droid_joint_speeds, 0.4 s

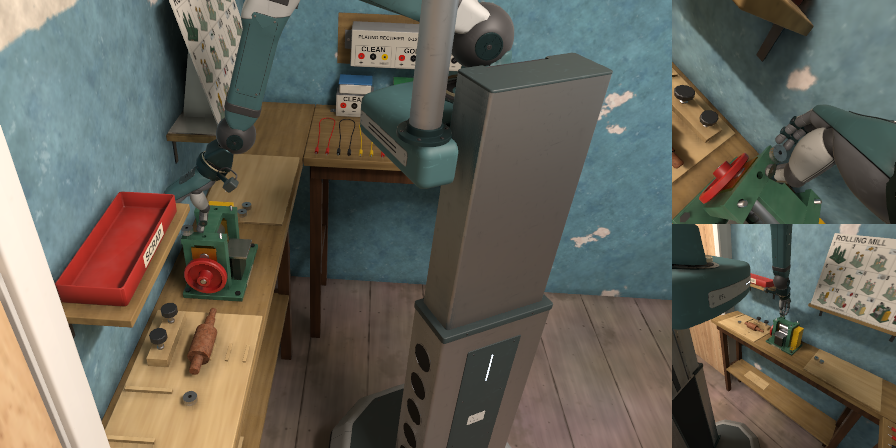R joints -71 59 104 -21 0, 231 534 173, 0 0 -100, 33 94 0, 34, tips 15 23 124, 24 72 125, 6 72 126. Torso joints 936. Base. Camera -790 653 890, 74 -33 -58, -39 -92 2

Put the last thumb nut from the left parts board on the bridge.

[-0.03, -0.08, 0.11, -0.14, 0.01, 0.60, -0.001, -0.004, 0.000, 0.000, 0.002, -0.001, 0.000, 0.001, -0.001, 0.000, 0.000, 0.000, 0.000]
